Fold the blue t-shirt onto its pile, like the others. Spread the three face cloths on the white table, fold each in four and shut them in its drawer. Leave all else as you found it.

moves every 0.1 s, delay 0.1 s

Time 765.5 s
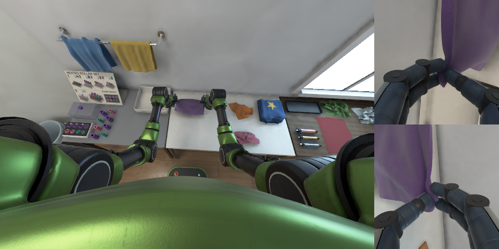C565 R530698391478567571504428569000t500491645i512500646m488504646e551646277 L475698394530567568497572431000t500516643i512502645m488500646e447647282 E503566

R499526470501500499500 L498526471501500500500
R499525471502500499500 L498526472
R499525472 L498525472501500500500
R499524472502500500500 L498525471502500501500
R499524471 L498524470
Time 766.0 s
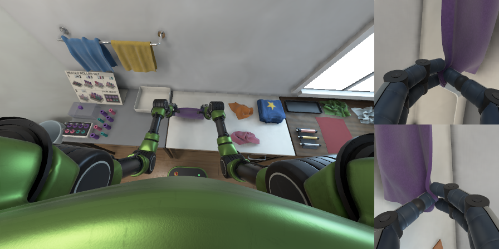C565 R529710379478566572503427568000t500491645i512500646m488504646e552650266 L474710382530566569497573432000t500516643i512502645m488500646e446650271 E503566

R499524470502500500500 L498524469502500500500
R499524470 L498523469
R499524470503500500500 L498524470503500500500
R499523470504500499500 L498524470503501500500
R499524469504500499500 L497524469504501500500
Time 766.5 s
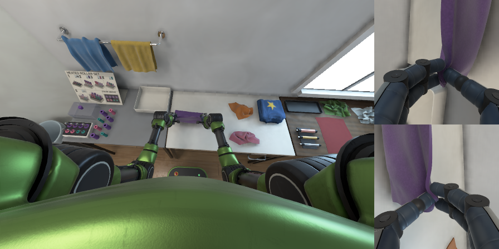C565 R528721367478564573504425566000t500491645i512500646m488504646e553652254 L474721370530564571497575434000t500516643i512502645m488500646e444652259 E503566

R499523469504500499500 L498523469504500500500
R499523469504500500500 L498523469504500500500
R499523469504500500500 L498523469504500500500
R499522468504500500500 L498523468504500500500
R499521468505500500500 L498521467505500500500
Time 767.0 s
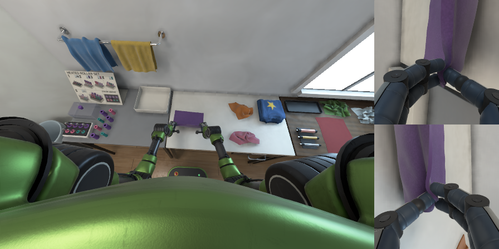C565 R528732353479560577503421562000t500491645i512500646m488504646e555652243 L473732357530560574497579438000t500516643i512502645m488500646e443652247 E503566

R499520467505500500500m500482490 L497520467505500500500
R499519467506500499500 L497519466506500500500
R499518467506500499500 L498518467506500500500
R499517468507499500500 L498517468506500500500
R499515471506499500500 L498515471506500500500
